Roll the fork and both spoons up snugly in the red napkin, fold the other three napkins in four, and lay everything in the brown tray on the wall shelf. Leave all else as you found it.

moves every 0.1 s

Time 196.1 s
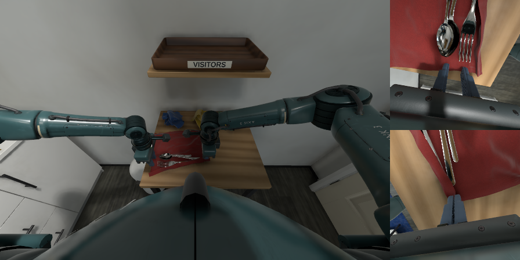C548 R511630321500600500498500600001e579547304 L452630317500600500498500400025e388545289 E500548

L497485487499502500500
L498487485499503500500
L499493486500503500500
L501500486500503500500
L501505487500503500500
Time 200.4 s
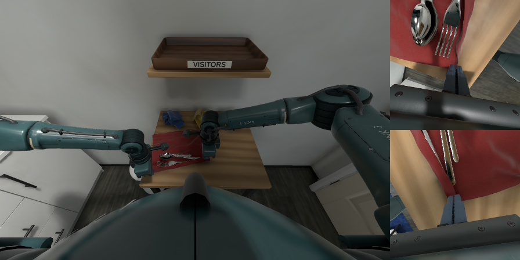C548 R511629321500600500498500600001e579547304 L452634306500600500519500402002e386548286 E500548

L500500500500500500497
hold
hold
hold
hold
L499500500500500500504
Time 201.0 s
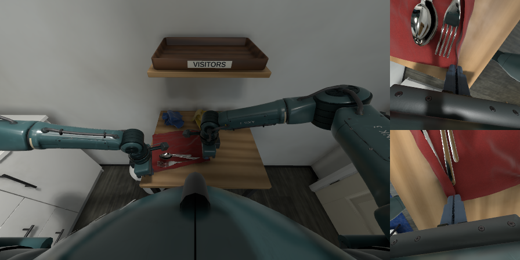C548 R511629321500600500498500600001e579547304 L452634306500600500519500402002e386548286 E500548

hold
L500500500
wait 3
R501500497 L500499500500502500500
R502500494 L500498500500503500500
R502500492 L500497500500504500500
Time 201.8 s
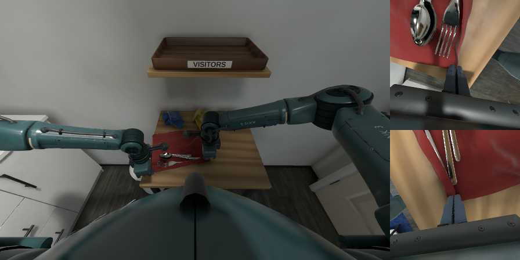C548 R512629320500600500498500600001e579547304 L452633306500600500517500401002e385548286 E500548

R502500492 L500497500500505500500
R502500491 L500498499500505500500
R503501490 L500498499500505500500
R503502490 L499499499500505500500
R503503489 L499499498500504500500
